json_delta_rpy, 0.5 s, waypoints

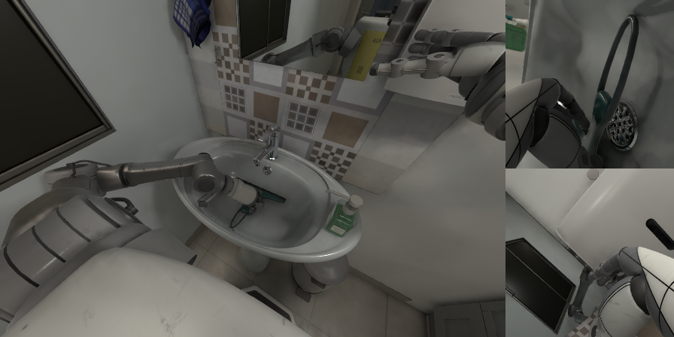R 505 -1 1316, 38 92 -9, 92 -37 9, 104, tips 9 -10 133, 25 112 135, 7 113 135, -11 113 131. L 438 229 811, 58 3 -81, -3 100 1, 22, tips 15 -23 122, 17 -76 123, 6 -47 80, -11 -43 71. Camera 122 42 1389, 58 34 -74, 51 -86 0

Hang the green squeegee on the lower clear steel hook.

{"right": {"position": {"x": 0.1, "y": 0.2, "z": 0.1}}, "left": {"position": {"x": -2.7, "y": 0.7, "z": -4.0}, "rotation": {"roll": 0.1, "pitch": 0.0, "yaw": 0.0}, "grip": 0.11, "thumb": {"thumb_x": 1.6, "thumb_y": -7.6, "thumb_z": -0.1}, "index": {"index_x": 1.0, "index_y": 9.5, "index_z": 0.2}, "middle": {"middle_x": 0.0, "middle_y": 0.0, "middle_z": 0.5}, "ring": {"ring_x": -0.9, "ring_y": 0.0, "ring_z": 0.8}}}
